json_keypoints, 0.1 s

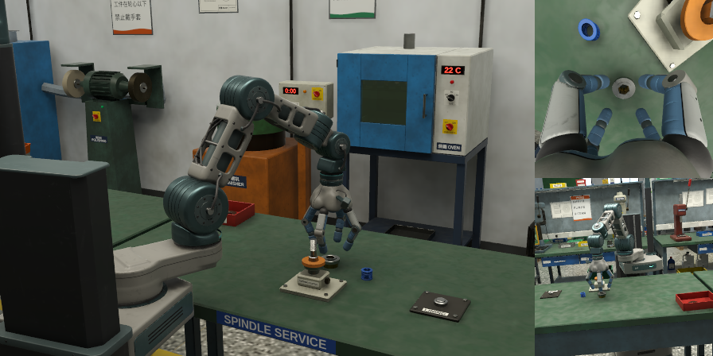R 528 -306 69, -1 1 -100, 12 99 1, 70, tips 0 -44 157, 45 0 157, 0 45 158, -45 0 158. Base. Camera -1013 -762 678, 89 37 -26, 37 -93 -2
{"arm": {"points": [528.6, -306.8, 188.7, 522.4, -350.8, 68.5, 533.0, -261.2, 69.0], "thumb": [0.0, -44.5, 157.2], "index": [45.3, 0.0, 157.2], "middle": [0.0, 44.8, 157.6], "ring": [-44.7, 0.0, 157.7]}, "base": [0.0, 0.0, 0.000]}

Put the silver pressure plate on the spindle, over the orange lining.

{"arm": {"points": [527.1, -306.5, 181.6, 521.8, -351.1, 61.4, 532.4, -261.2, 61.7], "thumb": [0.0, -45.0, 157.1], "index": [45.7, 0.0, 157.1], "middle": [0.0, 45.7, 157.5], "ring": [-45.6, 0.0, 157.7]}}
